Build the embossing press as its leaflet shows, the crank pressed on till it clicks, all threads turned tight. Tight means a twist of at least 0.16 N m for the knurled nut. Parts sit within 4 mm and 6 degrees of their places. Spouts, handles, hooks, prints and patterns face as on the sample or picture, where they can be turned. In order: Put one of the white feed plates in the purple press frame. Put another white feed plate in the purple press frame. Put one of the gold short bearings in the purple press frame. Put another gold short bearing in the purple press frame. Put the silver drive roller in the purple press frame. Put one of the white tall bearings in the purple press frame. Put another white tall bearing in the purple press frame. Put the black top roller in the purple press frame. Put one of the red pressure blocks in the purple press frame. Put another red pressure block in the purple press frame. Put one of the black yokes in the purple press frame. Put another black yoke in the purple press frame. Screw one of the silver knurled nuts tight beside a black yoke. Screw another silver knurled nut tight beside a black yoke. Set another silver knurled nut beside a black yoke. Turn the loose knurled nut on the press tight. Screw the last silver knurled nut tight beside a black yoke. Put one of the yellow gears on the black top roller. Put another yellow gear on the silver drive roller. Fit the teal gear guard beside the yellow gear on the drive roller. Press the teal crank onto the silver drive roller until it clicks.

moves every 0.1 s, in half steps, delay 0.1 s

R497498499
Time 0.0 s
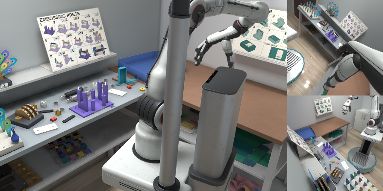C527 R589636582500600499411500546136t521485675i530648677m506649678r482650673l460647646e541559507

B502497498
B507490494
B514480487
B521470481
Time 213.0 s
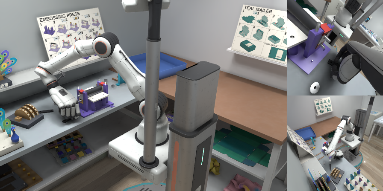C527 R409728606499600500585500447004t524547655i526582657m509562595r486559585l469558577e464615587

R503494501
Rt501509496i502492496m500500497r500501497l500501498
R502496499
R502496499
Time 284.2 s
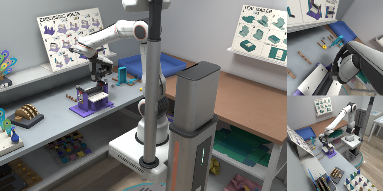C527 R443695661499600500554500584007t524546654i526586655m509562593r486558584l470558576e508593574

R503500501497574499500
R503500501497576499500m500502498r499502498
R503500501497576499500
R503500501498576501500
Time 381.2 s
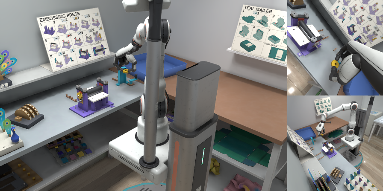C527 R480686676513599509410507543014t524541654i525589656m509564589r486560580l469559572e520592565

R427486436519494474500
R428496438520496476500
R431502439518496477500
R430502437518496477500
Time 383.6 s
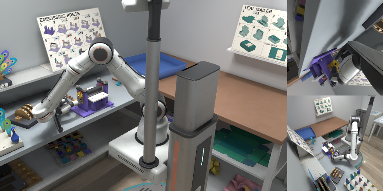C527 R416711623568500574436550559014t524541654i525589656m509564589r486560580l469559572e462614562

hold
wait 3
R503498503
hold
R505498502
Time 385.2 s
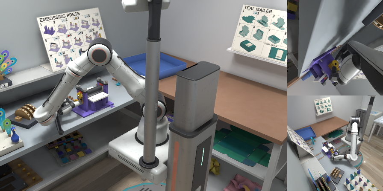C527 R417711624569498573434539564014t524541654i525589656m509564589r486560580l469559572e461615562

R510498508
R510498508
R510498508
R510500508
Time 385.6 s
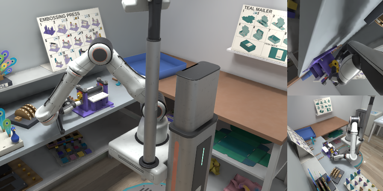C527 R419711625569498573434540564014t525541654i525589656m509564589r485560579l469559572e461614562

R509500509
R509498509
R508498507
hold
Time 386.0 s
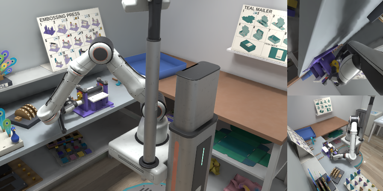C527 R420711627569498573434540564014t525541654i525589656m509564589r485560579l469559572e462614563

hold
hold
Rt500505499i500495498
Rt500500499i500499500
Rt500499500i500501500
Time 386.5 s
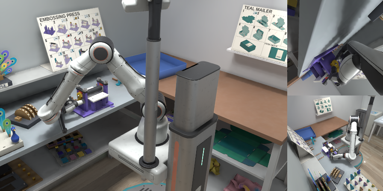C527 R421711628569498573434540564015t525541654i525589656m509564589r485560579l469559572e462614563

Rt500499500i500502500
Rt500498500i500502500
Rt500497500i500503500
Rt499494500i499507500m500499506r500500504l501498503
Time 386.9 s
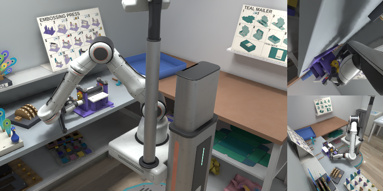C527 R421711628569498573434540564018t525538655i525592657m509564589r485560579l469559572e462614563

Rt499496500m500499508r500498505l501496505
Rt499498500m500500508r500497510l501498507
Rm500500508l500499505
R501498497m500499507r500500505
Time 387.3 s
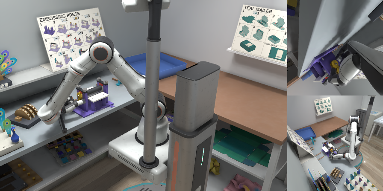C527 R421711628569498573434540564026t524534654i524599657m509563597r486558586l469556578e462614563

R493496494501500502500m500499506r500500503l501500502
R476490491500502509500t500501500r500500503l501500502
R456482489498504521500l501500502
R441472491499506531500t499496504i499505504r500500502l500500502
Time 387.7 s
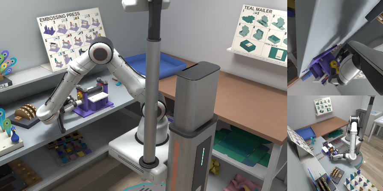C527 R418710626569500572433538564025t524534654i524599657m509562605r486557592l469556582e462614563

R431460498498506540500t496491513i498509512l501500502
R433450508496510546500t495493512
R443444519496514546500t497498506
R464442536497518543500t500500501
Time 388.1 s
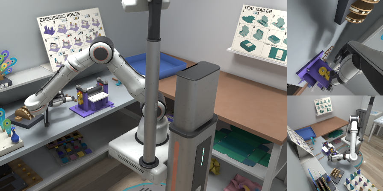C527 R404704626570521568429519568037t520526666i522608668m509562605r486557594l470556584e463613564

R492444554498522538500t501499500
R517446571498528534500t502498500
R535452583499532531500t501499500
R546458591501536530500
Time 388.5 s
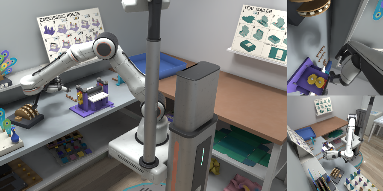C527 R400693636572543555439501579038t521525667i522608669m509562605r486557594l470556584e467610569

R552464595502538530500
R553466592503536527500
R556466589505536526500
R558466584507534525500
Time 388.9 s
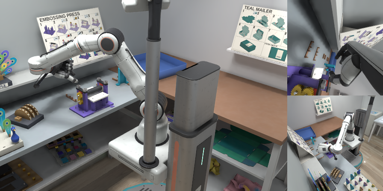C527 R411686655572560534464490593038t522525667i522608669m509562605r486557594l470556584e472608578

R560466580509534525500
R564464579509534525500
R567466575509532525500
R571468573511532524500
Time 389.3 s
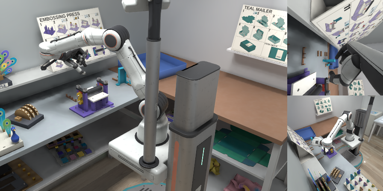C527 R423680672566572519493481598038t522525667i522608669m509562605r486557594l470556584e477606585

R570472572510534522500
R573476574510536522500
R572486573510536522500
R577500573509536525500
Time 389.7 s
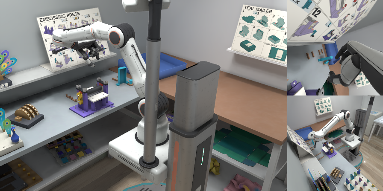C527 R437675687556583508522477595038t522525667i522608669m509562605r486557594l470556584e482605592

R577516573505538526500
R579526572502538528500
R579530572500540529500
R582528570502540530500
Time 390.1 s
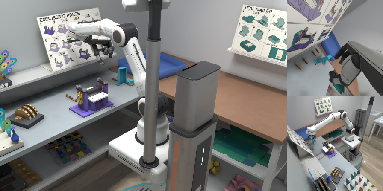C527 R452678702538592496553481583038t522525667i522608669m509562605r486557594l470556584e486607601

R583526568505540531500
R574524557505536526500
R561524547504528523500
R540522530504518514500
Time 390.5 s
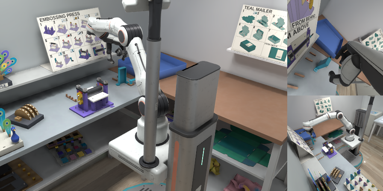C527 R468685717515598489577495563038t522525667i522608669m509562605r486557594l470556584e491611611

R520516515502510505500
R503508503503504501500
R500502500
hold
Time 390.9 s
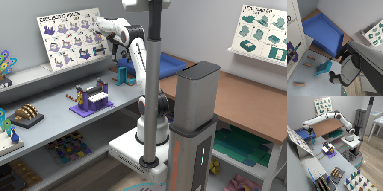C527 R473689721507599490583500555038t522525667i522608669m509562605r486557594l470556584e493612615

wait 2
R501498497
hold
R500498496
hold
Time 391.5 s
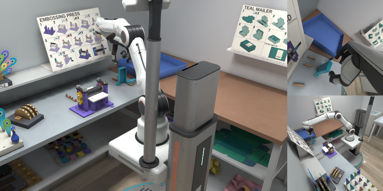C527 R473689721507599490583500555038t522525667i522608669m509562605r486557594l470556584e493612615

hold
hold
R500506500
R498518501
R497532503500498500500
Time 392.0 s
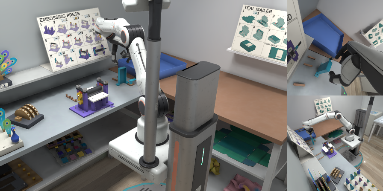C527 R473689721507599490583500555038t522525667i522608669m509562605r486557594l470556584e493612615

R498538505
R498536505
R499528503
R500516500501500502500
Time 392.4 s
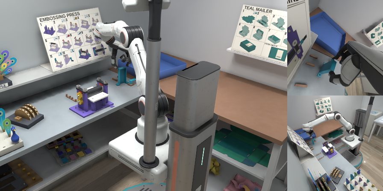C527 R472697722507599490583500556038t522525667i522608669m509562605r486557594l470556584e492614617

R501508497t500501497i500499497
R501504497t500504499i500496499m500500499r500500499
R501504497t500501497i500498496m499500500r500499500
R501506497t500502500i500498500
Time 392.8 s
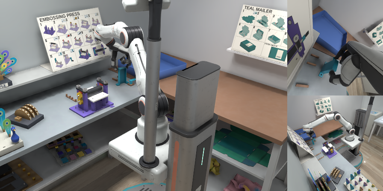C527 R472700723507599490583500556036t522527665i522606667m509562605r486557594l470556584e492614617

R501508497t500506499i500495499m500500497r500500496l500500497
R501510497t501503492i501497491m501500500r500501500l500500501
R503510497t501502491i501499491m500500501r500500501l500500501
Rt500499500i499502503
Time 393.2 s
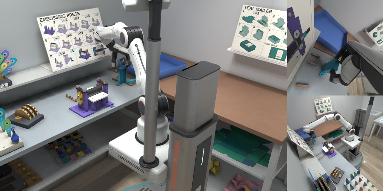C527 R472702722506599490583500556029t522531662i522601663m509562603r486557592l470556583e492615617

Rt500504505i500497506m500500497r500500497l501500497
Rt501512498i502488495m500500495r500500496
Rt502513493i503486491r500500496l501501496
Ri502489493m500500495r500500496l501501496
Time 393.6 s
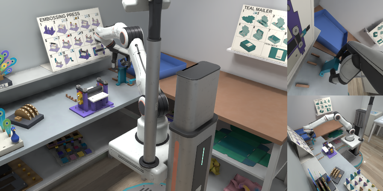C527 R472703722506599490583500556027t522533661i523600663m509562602r486557591l470556582e492615617

Ri501490497m500500496r500500496
Rt500511496m500500496r500501496l500501497
R500494500t500511497m500500496r500501496l500501497
R500486500m500500496r500501496l500501497
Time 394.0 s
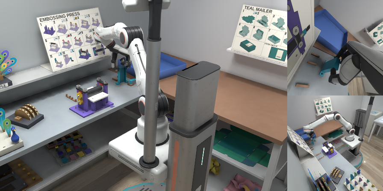C527 R472703722506599490583500556026t523533657i523600659m509562596r486557586l470557578e492615617

R495468489499494498500m501500496r500501496l500501497
R488450474499488498500m501501496l500501497
R478430455500480500500m500501497r499502498l500501498
R468420444500472500500
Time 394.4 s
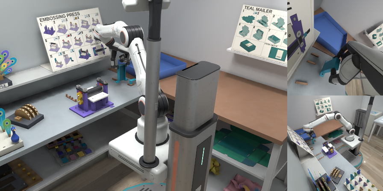C527 R471697720508599490580500560026t522533657i523600660m510562591r486558581l469559573e493612614

R464412435500468500500
R463412433500468500500m500501499r500502499
R463412433498468501500
R463414433498468501500
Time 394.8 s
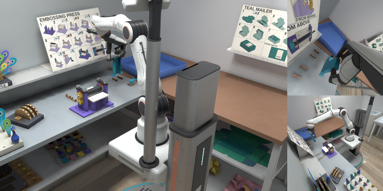C527 R464679708510599493565499576027t522533657i523600660m509563589r486560580l469559573e497602599

R463416433498468501500
R462424431498468501500
R459442424498468501500
R454462418498468501500
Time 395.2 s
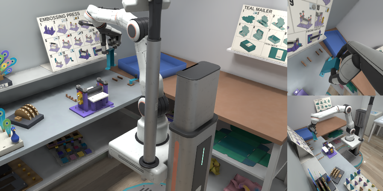C527 R456662694512599495545499589027t522533657i523600660m509564589r486561580l469559572e504596585

R452482412498468501500
R448494405498468501500
R447498401498468501500
R445498402498468501500
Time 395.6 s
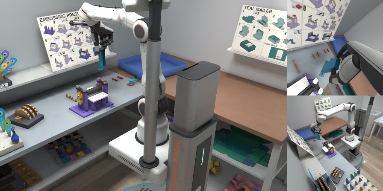C527 R445657675513599498521499598027t522533657i523600660m509564589r486561580l469559572e511593573

R445500402496468502500
R447500401496468502500
R444500400497468503500
R444498400497468503500
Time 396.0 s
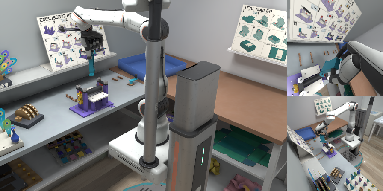C527 R433657654513599501497499600027t522533657i523600660m509564589r486561580l469559572e519592566

R444500400496466502500
R445500402498466501500
R446504406496468502500
R452510412496468502500
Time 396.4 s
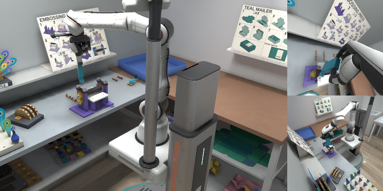C527 R420657632513599505472499596027t522533657i523600660m509564589r486561580l469559572e524592564

R463536433496468502500
R477562460496468502500
R490588483496468502500t502511497i501491497
R498604496497468503500
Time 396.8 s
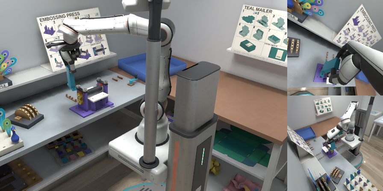C527 R412665617512599507450500586027t522533657i523600660m509564589r486561580l469559572e526593564

R503610503497468503500
R505602506497472503500
R510576513500480504500
R517552519500486504500
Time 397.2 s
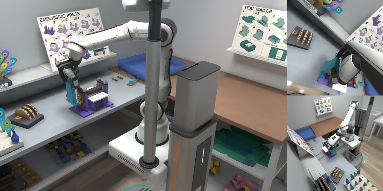C527 R411687617511599508431501572027t523534657i523600660m509564589r486561580l469559572e527593563

R525528526
R526512528
R519504522
R513502514
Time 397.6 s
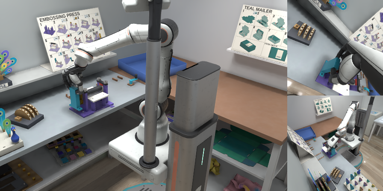C527 R416695621508599509426500568027t523534657i523600660m509564589r486561580l469559572e528593562

R508500507
hold
R501498502502500499500
hold
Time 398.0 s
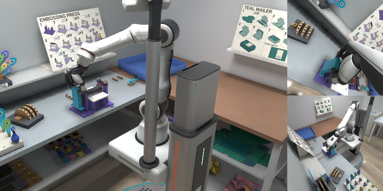C527 R417695623508599509426500568027t523534657i523600660m509564589r486561580l469559572e529593562

hold
R502500499
hold
R503500501
R505504502
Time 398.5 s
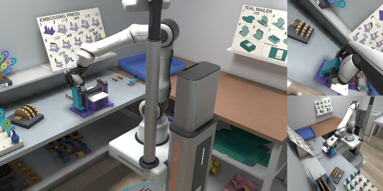C527 R417695623509599509426500568027t523534657i523600660m509564589r486561580l469559572e529593562

R506508504500502500500
R508508503
R508508503503502501500
R506506504
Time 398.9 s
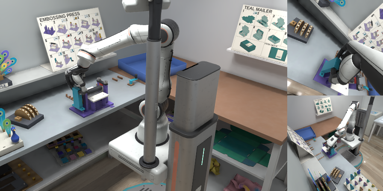C527 R418697624509599509427500568027t523534657i523600660m509564589r486561580l469559572e529593562

R503504501
R501504502
R503508501
R503510501
